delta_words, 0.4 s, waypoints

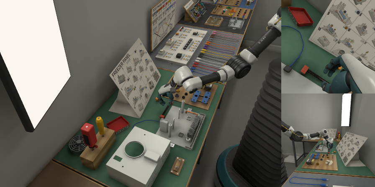R 116 879 952, 12 99 -7, -88 14 45, 20, tips 15 30 124, 24 64 125, 6 64 125, -10 40 66, -21 39 59. Base. Camera 927, -2 64 76, 100 3 0

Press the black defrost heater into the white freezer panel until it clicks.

R right 6 down 30 near 2 cw 1t500500500i500500500m500500501r499500500l500500500 B500500500
